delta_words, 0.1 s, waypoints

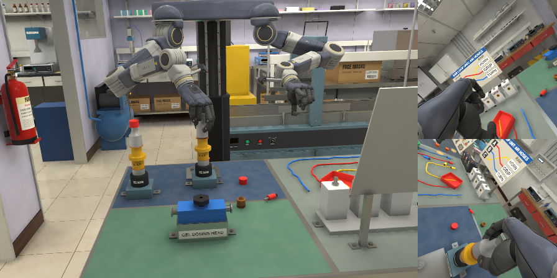R -31 288 1044, 0 100 0, 67 0 -74, 30, tips 15 25 124, 23 70 125, 6 70 125, -9 41 57, -21 41 52. L 303 275 1128, 8 85 -51, -12 52 85, 34, tips 16 -13 109, 15 -81 110, 6 -44 74, -9 -40 66, -21 -39 59. Base. Camera 488, -1 30 95, 100 3 0

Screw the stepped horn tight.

R near 2 cw 23 close 15t502518495i499490498m500488496r500500500l500500500 L right 0 open 1t500500500i500500500m500500499r500501499l500500499 B500499500
